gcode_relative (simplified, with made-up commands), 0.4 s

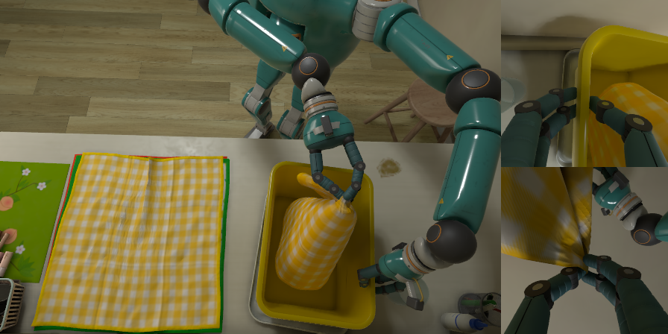R 564 402 422, 63 76 -18, -69 65 32, 0, tips 0 -5 146, 12 6 148, -12 3 145. L 612 573 203, 36 -7 -93, 47 -85 25, 5, tips 0 11 145, 12 -15 146, -12 -7 146. Camera 814 356 960, -33 -20 -92, -60 80 4

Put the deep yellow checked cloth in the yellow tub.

T1 G91 G1 X2.9 Y-0.2 Z-43.5 A6.2 B14.8 C-3.2 S0.0
T2 G91 G1 X0.0 Y0.0 Z0.0 A0.0 B0.0 C0.0 S0.0
